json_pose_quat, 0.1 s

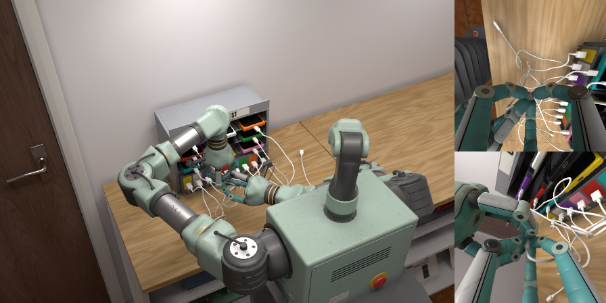R 473 74 166, 81 57 -16, -13 -9 -99, 1, tips 0 -14 145, 5 4 145, -4 3 146. L 488 85 164, -1 0 -100, 82 57 -1, 12, tips 0 15 131, 12 -6 132, -12 -6 132. Base. Camera -544 495 1253, 69 -30 -66, -42 -91 -3
{"right": {"position": [0.473, 0.074, 0.166], "rotation": [0.576, -0.676, 0.350, -0.298], "gripper": 0.001, "thumb": [0.000, -0.014, 0.145], "index": [0.005, 0.004, 0.145], "middle": [-0.004, 0.003, 0.146]}, "left": {"position": [0.488, 0.085, 0.164], "rotation": [0.004, -0.465, -0.885, 0.004], "gripper": 0.012, "thumb": [0.000, 0.015, 0.131], "index": [0.012, -0.006, 0.132], "middle": [-0.012, -0.006, 0.132]}, "base": [0.000, 0.000, 0.000]}

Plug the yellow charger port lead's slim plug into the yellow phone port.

{"right": {"rotation": [0.576, -0.676, 0.349, -0.299], "gripper": 0.050, "thumb": [0.000, 0.020, 0.120], "index": [-0.032, -0.019, 0.100], "middle": [0.036, -0.020, 0.097]}, "left": {"position": [0.488, 0.086, 0.166], "gripper": 0.000, "thumb": [0.000, 0.014, 0.131], "index": [0.004, -0.005, 0.128], "middle": [-0.003, -0.005, 0.127]}}
